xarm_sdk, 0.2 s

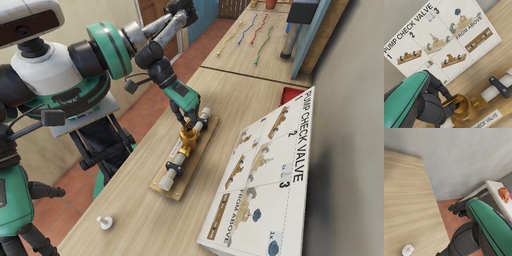R 547 -90 1047, 0 0 -100, 96 -30 0, 96, tips 15 -12 123, 21 106 124, 4 106 125, -13 107 122, -28 104 102. L 447 273 985, 1 0 -100, -91 -41 -1, 0, tips 15 -38 123, 16 -60 124, 7 -43 68, -10 -40 61, -21 -40 55. Base. Camera 770 90 1396, -55 34 -76, 58 81 -5
right.set_servo_cartesian([546.9, -89.6, 1046.5, 180.0, 0.2, 72.8])
right.set_gripper_position(850)
right.move_thumb(15.0, -12.0, 123.1)
right.move_index(21.1, 105.6, 124.2)
right.move_middle(4.0, 106.3, 125.3)
right.move_ring(-12.5, 106.7, 121.6)
right.move_little(-28.1, 104.4, 102.2)
left.set_servo_cartesian([447.2, 273.1, 985.0, -179.6, -0.5, -65.6])
left.set_gripper_position(0)
left.move_thumb(15.5, -38.2, 123.0)
left.move_index(15.7, -60.2, 124.4)
left.move_middle(6.6, -43.3, 68.1)
left.move_ring(-9.6, -40.1, 60.5)
left.move_little(-20.8, -40.0, 54.8)
base.move(0.0, 0.0, 0.0)

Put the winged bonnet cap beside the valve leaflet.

right.set_servo_cartesian([546.8, -90.0, 1046.6, 180.0, 0.2, 72.8])
left.set_servo_cartesian([447.5, 272.1, 986.6, -180.1, -0.2, -43.1])
left.move_thumb(15.9, -47.6, 120.4)
left.move_index(17.2, -49.3, 121.1)
left.move_middle(6.6, -43.3, 66.1)
left.move_ring(-9.6, -40.1, 58.3)
left.move_little(-20.9, -39.9, 53.3)
